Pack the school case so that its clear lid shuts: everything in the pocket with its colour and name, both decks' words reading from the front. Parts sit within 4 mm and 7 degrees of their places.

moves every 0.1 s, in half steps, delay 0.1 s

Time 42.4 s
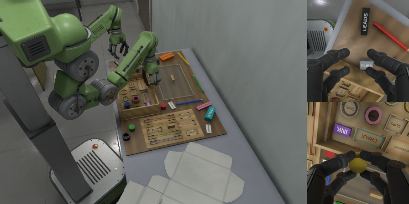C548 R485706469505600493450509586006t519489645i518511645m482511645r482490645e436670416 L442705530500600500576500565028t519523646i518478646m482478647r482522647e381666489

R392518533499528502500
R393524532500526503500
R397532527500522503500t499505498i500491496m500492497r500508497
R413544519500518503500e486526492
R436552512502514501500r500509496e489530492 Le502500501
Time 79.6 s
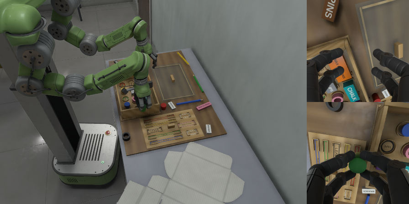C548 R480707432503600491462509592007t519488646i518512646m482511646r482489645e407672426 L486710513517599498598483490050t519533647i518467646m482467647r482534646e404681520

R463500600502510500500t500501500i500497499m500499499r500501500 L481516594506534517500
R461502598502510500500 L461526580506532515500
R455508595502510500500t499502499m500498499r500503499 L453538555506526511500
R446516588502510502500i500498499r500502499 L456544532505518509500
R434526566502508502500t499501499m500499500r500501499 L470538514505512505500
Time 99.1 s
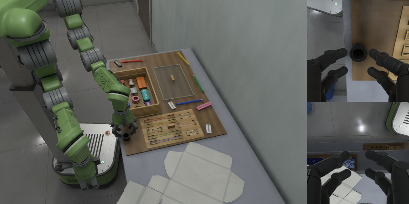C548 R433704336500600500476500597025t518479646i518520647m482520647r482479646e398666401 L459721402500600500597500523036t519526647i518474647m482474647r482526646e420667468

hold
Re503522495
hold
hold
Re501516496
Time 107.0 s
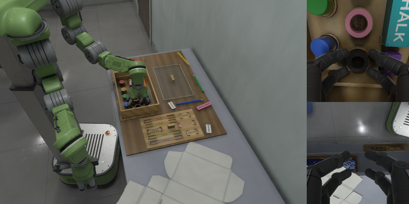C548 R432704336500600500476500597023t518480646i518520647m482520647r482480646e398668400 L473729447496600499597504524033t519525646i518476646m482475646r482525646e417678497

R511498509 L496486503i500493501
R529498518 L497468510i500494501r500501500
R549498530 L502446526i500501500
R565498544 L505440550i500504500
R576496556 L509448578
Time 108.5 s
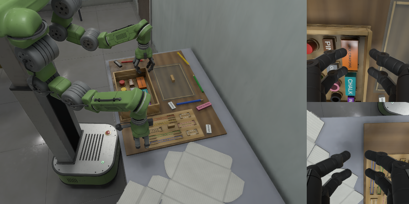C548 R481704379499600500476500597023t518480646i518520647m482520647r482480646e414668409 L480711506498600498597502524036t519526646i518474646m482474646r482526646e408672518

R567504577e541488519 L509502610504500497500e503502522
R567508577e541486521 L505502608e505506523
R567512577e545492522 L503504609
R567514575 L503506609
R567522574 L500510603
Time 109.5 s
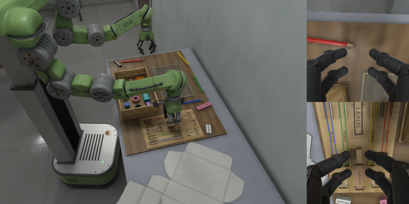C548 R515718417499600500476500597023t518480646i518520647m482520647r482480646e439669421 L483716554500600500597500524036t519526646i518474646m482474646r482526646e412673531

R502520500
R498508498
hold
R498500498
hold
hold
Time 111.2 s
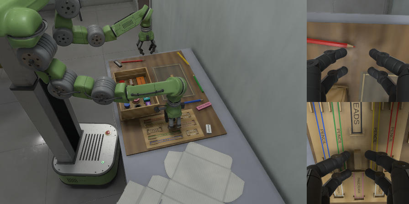C548 R515728417499600499477500597023t518480646i518520647m482520647r482480646e439673421 L482716554500600500597500524036t519526646i518474646m482474646r482526646e412673530

R498518498
hold
hold
hold
Rt500504500i500495500m500494500r500504500
hold
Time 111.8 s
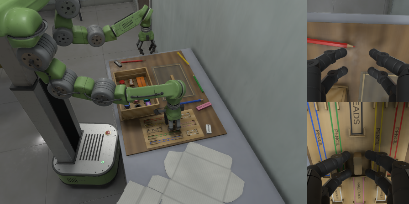C548 R515730417500600500477501597023t518480646i518520647m482520647r482480646e438675421 L482716554500600500597500524036t519526646i518474646m482474646r482526646e412673530

Rt500504500i500495500m500494500r500504500
Rt500504500i500495500m500494500r500504500
Rt500504500i500495500m500494500r500504500
Rt500504500i500495500m500494499r500504500
Rt500501500i500499500m500498499r500501500
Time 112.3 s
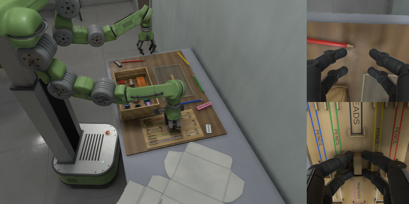C548 R515730417500600499477501597011t518486647i518513647m482513647r482486646e438675421 L482716554500600500597500524036t519526646i518474646m482474646r482526646e412673530

Rt500507497i500489495m500488495r500510496
Rt500514494i500480490m500479490r500519491
Rt500519490i500473485m500473485r500526486
R498492500t500518491i500475486m500474486r500525487
R498480500i500475487r500524488
R498458500m500475487
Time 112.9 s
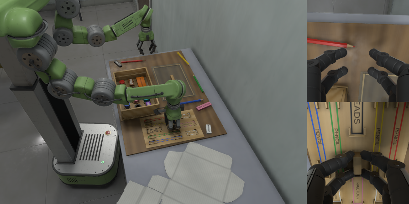C548 R515729417500600499477501597008t518488646i518511646m482510646r482488646e438674421 L482716554500600500597500524036t519526646i518474646m482474646r482526646e412673530

R498432500t500514493i500478489m500479489r500520490
R498410500t500516492i500476488m500476488r500523489
R496394501t500517492i500475487m500475487r500524488
R491398511500506502500
R484420529500516502500
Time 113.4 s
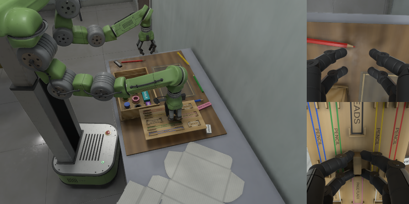C548 R515709417501600499478501597008t519488646i518511646m482510646r482488646e439666421 L482716554500600500597500524036t519526646i518474646m482474646r482526646e411673530

R471450551500526500500e483470521 Le502502500
R457476571500536500500
R451490582500542502500
R453498581500546502500
R456498577500548500500
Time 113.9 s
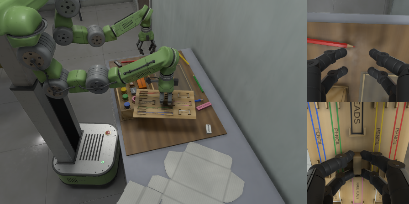C548 R505700436500600499512501599008t519488646i518511646m482510646r482488646e432662429 L482716554500600500597500524036t519526646i518474646m482474646r482526646e412673530

R458500573502548500500
R457498571502548502500
R459498568500546502500
R459498568500546500500
R457500571502548500500
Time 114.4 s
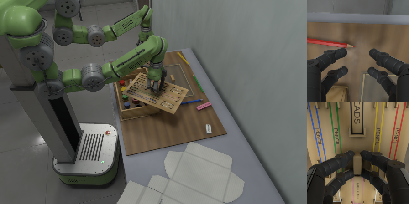C548 R495700453500600499550501587008t519488646i518511646m482510646r482488646e426665434 L482716554500600500597500524036t519526646i518474646m482474646r482526646e412673530

R457500571502548500500
R453502571502546502500
R444506562502546502500
R428510550500546500500
R421514529500540500500
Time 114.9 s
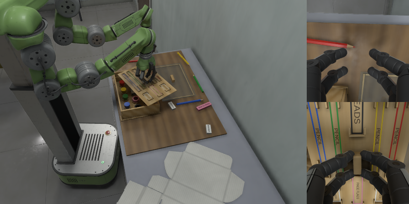C548 R482702472500600500582500557008t519488646i518511646m482510646r482488646e419666440 L483716554500600500597500524036t519526646i518474646m482474646r482526646e412673530

R420520503502534500500
R438526488502524502500
R468528488500512502500
R491520495
R500508498
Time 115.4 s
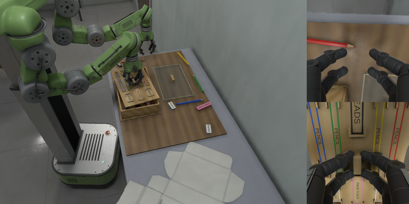C548 R467708473500600500593500537008t519488646i518511646m482510646r482488646e406673436 L482716554500600500597500524036t519526646i518474646m482474646r482526646e412673530

hold
hold
R496498499i501475487m501476488r501524488
R497502496
R499506496502496500500
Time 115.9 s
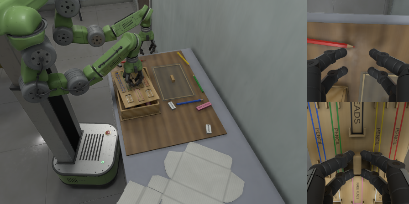C548 R467709473500600500593500537008t519488646i518511646m482510646r482488646e406674436 L482716554500600500597500524036t519526646i518474646m482474646r482526646e412674530

R499510496502496498500e495504497 Le502502500
R498512498e495504497
R496510499e500506498
R498506498e502504500
R498502498
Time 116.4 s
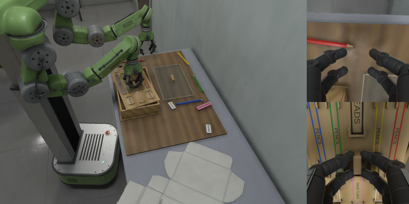C548 R467712473501600500592499539008t519488646i518511646m482510646r482488646e405675435 L482716554500600500597500524036t519526646i518474646m482474646r482526646e412674530

hold
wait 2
Lt500507502i500493502m500493502r500506502
Lt500522505i500478504m500478504r500522504
Lt500538502i500465502m500465502r500535502
Lt500536499i500462499m500462499r500538499
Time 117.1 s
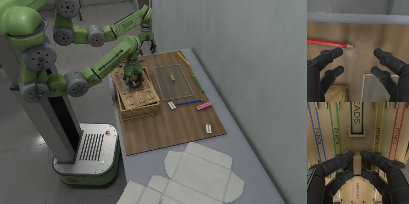C548 R467712473501600500592499539008t519488646i518511646m482510646r482488646e404676435 L482716554500600500597500524064t519541650i518461650m482461650r482539650e412674530

Lt500526496i500472496m500471496r500528496
Rt499518491i501475487m501476488r501524488
hold
Ri501475487m501476488r501524488
Ri501475487m501476488r501524488
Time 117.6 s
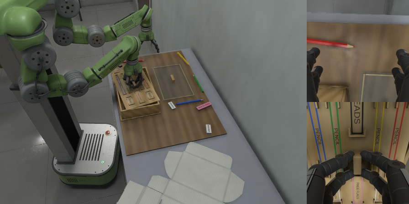C548 R467712473501600500592499539008t518488646i518511646m482510646r482488646e404676435 L482716554500600500597500524126t519573647i518427647m482426647r482573647e412674530

R498502500t500513494i501480491m501482492r501518492 Lt500495500i500503500m500503500r500498500
Rt500505499i500493498m500493498r500507498 L498496498t500489500i500508500m500509500r500492500
R498502498t500499500i500501500m500501500r500499500 Lt500489500i500512500m500512500r500488500
Rt500499500i500501500m500501500r500499500 L494498499t500491500i500511500m500511500r500489500
Rt500498499i500501499m500501499r500498499 L492500501t500494500i500511500m500511500r500489500
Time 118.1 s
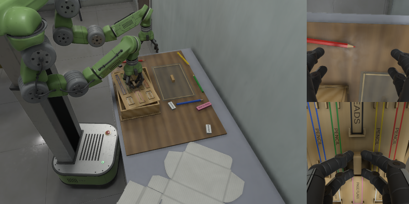C548 R467712473501600500592499539011t518486646i518513647m482512647r482486646e404676435 L482715554500600500597500524107t519562647i518439647m482438647r482562647e412674530

Rt500498500i500502500m500502500r500498500 L488500502t500495500i500511500m500511500r500489500
Rt500496500i500503500m500503500r500496500 L486500500500498500500t500495500i500511500m500511500r500489500
Rt500497500i500503500m500503500r500497500 L480498499500492500500t500494500i500511500m500511500r500489500
R498496498t500499500i500503500m500505500r500499500 L476498501500484500500t500493499i500511495m500511495r500489495
R498486498t500499500r500499501 L474500502500474500500t500492499i500511491m500512491r500489491
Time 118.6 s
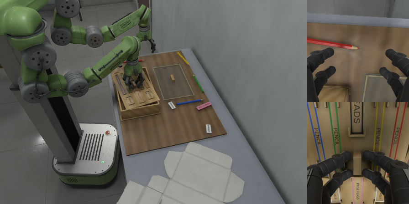C548 R467712473501600500592499539018t518482646i518516646m482515647r482482646e404676435 L479716554500600500596500528084t519553647i518453647m482453647r482547647e409674530

R500474498i500502500 L476498501500468500500t500492499i500512485m500512485r500488486
R502464498 L478498499500466500500t500491496i500511488m500511488r500489488
R509460495 L480500499500466502500t500491492i500511492m500511492r500489492
R535472487 L482500499500466502500t500491489i500511498m500511498r500490497
R561490475 L482502499500466500500t500488488i500506499m500506499r500494499e485502496
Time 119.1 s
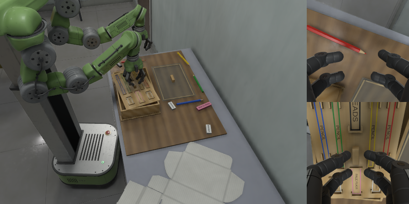C548 R471704471501600500592499539021t518481646i518518646m482518647r482482647e408669436 L472716555500600500582500558048t519538639i518473631m482474631r482527631e404677528

R581498460500498500500 L483504496500466500500t500490492i500505500m500505500r500495500
R594498449 L485504496500466500500t500492496i500505500m500505500r500495500
R597498440500498500500e568476497 L485504496500466500500t500494499m500504500
R594498438500498498500e569474490 L485506494500466500500t500495500r500497500
R592498439500496498500e567476489 L485508494500466500500t500493500
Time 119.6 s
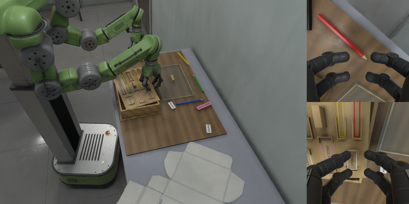C548 R493704460499600500592501540021t518481646i518519646m482519647r482482647e422666437 L469717554500600500562500579029t519525631i518480631m482480631r482520631e401678527

R590500439 L487510496500466500500t500497499i500503499m500503499r500497499e492502497
R587496442500496498500 L490508497500466500500t500499500i500500499m500501500r500499500e492494497
R574498449 L490512497500466502500t500500499i500501499m500502499r500498499e492498497
R552500465 L491514495500466500500t500498500i500499500m500499500r500501500
R531498479 L491512495500466500500
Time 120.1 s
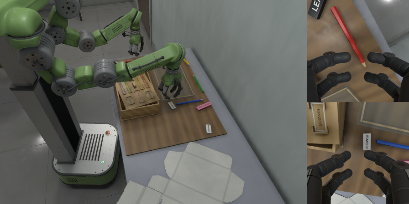C548 R516705445498600500590501543021t518481646i518519646m482519647r482482647e442658433 L466721553500600500530500595023t519521630i518482630m482482630r482518630e397680526

R513498490 L492514497500466500500i500499501e496504499
L494516499500466500500
R498498498 L494518499500468500500
L496518499500470500500
L498516498500476500500
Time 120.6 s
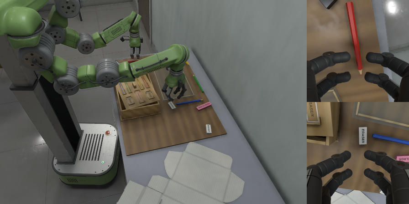C548 R518704444499600500590501543021t518481646i518519646m482519647r482482647e444658432 L465725553500600500502500600022t519519630i518481631m482481630r482519630e396682526

L498512498500482500500
L496510499500486500500
L498506500500490498500
L498502500
hold
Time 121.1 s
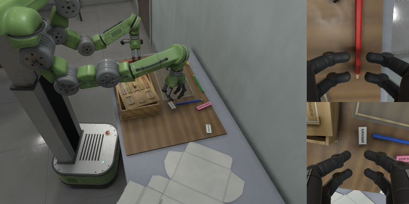C548 R518704444499600500590500543021t518481646i518519646m482519647r482482647e444658432 L465728553500600500488500599022t519519630i518481631m482481630r482519630e395686525

hold
hold
L498512498
L498526498
L498532498
L498532498
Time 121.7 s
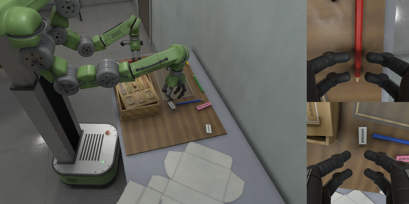C548 R518704444499600500590500543021t518481646i518519646m482519647r482482647e444658432 L465731553500600500488500599022t519519630i518481631m482481630r482519630e395687525

L498526498
L498516498502498500500
L498508500
L498502498500500500500
hold
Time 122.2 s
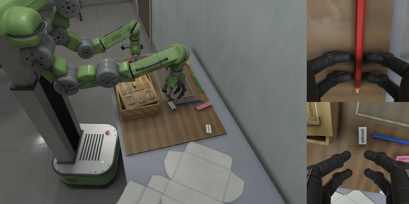C548 R518704444499600500590500543021t518481646i518519646m482519647r482482647e444658432 L465737552500600500487500599022t519519630i518481631m482481630r482519630e394690525

hold
Lt500497500i500503500m500502500r500498500
Lt500495500i500505500m500504500r500495500
hold
Lt500496500i500505500m500504500r500495500
Li500505500m500504500r500495500
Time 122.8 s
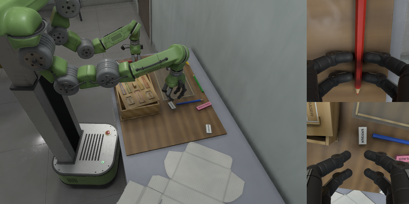C548 R518704444499600500590500543021t518481646i518519646m482519647r482482647e444658432 L465737552500600500487500599014t519515630i518485630m482484630r482515630e394690525

Lt500497500i500505500m500504500r500495500
Lt500497500i500502500m500504500r500495500
Lt500501500m500501500r500499500
L498500500t500499498i500504497m500503498r500496497
Lt500498498i500506497m500505497r500495497
L498498500
